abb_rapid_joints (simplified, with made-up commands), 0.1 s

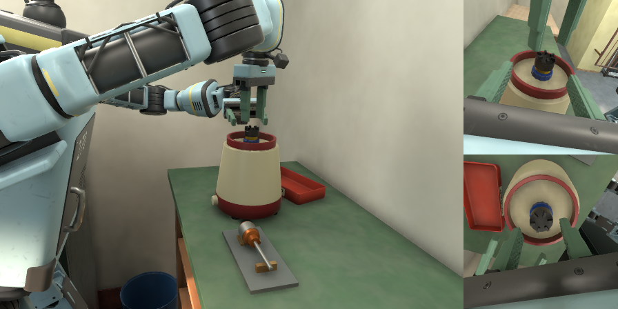R joints 127 2 -97 70 -67 92 -59, 481 38 250, 0 0 -100, -81 -59 0, 52. L joints 79 47 -62 92 -35 58 -73, 494 104 222, -8 -98 -18, -100 8 -1, 76. Torso joints 489. Base. Camera 221 -727 399, 25 92 -30, 97 -25 3
T_ROB_R: MoveAbsJ [126.6,2.0,-97.0,70.4,-67.0,92.2,-58.8], v10, fine, tool0;
T_ROB_R: g_MoveTo 51.6;
T_ROB_L: MoveAbsJ [78.5,47.2,-61.6,92.1,-35.2,58.2,-73.2], v10, fine, tool0;
T_ROB_L: g_MoveTo 76.0;
Set_torso [489.2];
Set_base [0.0,0.0,0.0];

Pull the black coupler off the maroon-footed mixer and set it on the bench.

T_ROB_R: MoveAbsJ [126.3,2.2,-97.1,70.9,-67.2,91.3,-57.5], v30, fine, tool0;
Set_base [0.0,0.1,0.0];
